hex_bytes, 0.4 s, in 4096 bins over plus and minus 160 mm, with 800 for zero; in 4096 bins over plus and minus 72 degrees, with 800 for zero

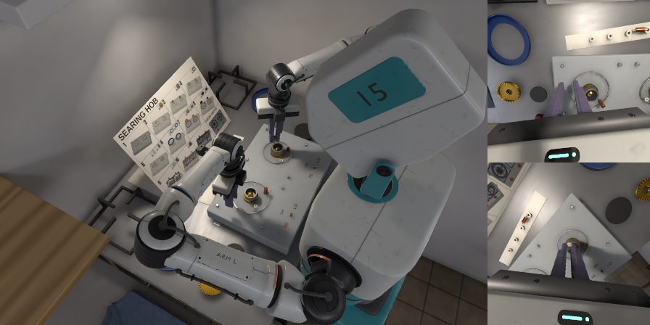R 97 903 752, -1 100 -1, 99 1 11, 11. L -45 922 522, 0 100 0, 36 0 93, 23. Base. Camera 1032, -1 81 58, 100 1 0

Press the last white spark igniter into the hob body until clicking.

6DC86A7F88099C079AFFF800800800800800800D2F800800800
